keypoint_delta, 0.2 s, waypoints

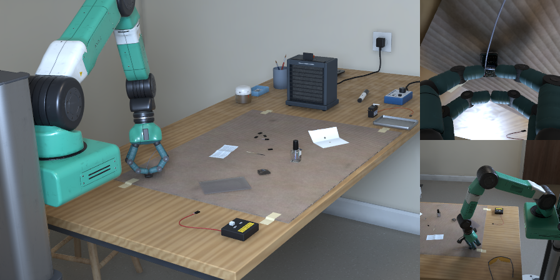R -207 741 1848, 4 97 -24, 99 0 16, 12, tips 18 -14 131, 18 14 131, -18 8 128, -18 -8 128. Camera 752, -1 33 94, 100 4 0

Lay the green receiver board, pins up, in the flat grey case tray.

R502501487508506528484506524t500503498i500493497m500500500r500499500
